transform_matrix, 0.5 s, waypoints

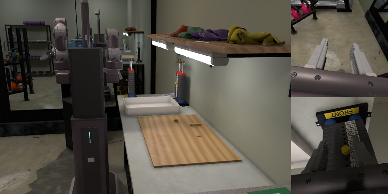R 490 -260 207, -2 -41 -91, 100 0 -2, 50. L 466 418 400, 23 85 -48, 96 -27 -2, 46. Base. Camera -1898 -149 662, 96 -14 -26, -14 -99 0
right matrix: -0.011 1.000 -0.020 0.490 0.911 0.002 -0.413 -0.260 -0.413 -0.023 -0.910 0.207; gripper: 0.050
left matrix: 0.147 0.963 0.226 0.466 0.455 -0.269 0.849 0.418 0.878 -0.022 -0.478 0.400; gripper: 0.046
base: 0.000 0.000 0.000

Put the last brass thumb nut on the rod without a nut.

right matrix: -0.007 1.000 -0.010 0.484 0.908 0.002 -0.418 -0.256 -0.418 -0.012 -0.908 0.211
left matrix: 0.141 0.963 0.229 0.458 0.458 -0.269 0.848 0.423 0.878 -0.015 -0.479 0.402
base: -0.103 0.056 0.003
